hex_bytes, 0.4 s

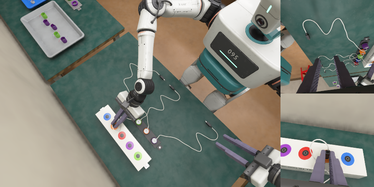R -129 709 90, -54 71 -46, -65 0 76, 11. L 325 625 8, -46 71 54, -77 0 -64, 36. Base. Camera 1562, -1 95 33, 100 1 0

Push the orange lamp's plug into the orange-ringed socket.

7FA7FA7F97F78017EDC487FE8057FD800800800B89800800800
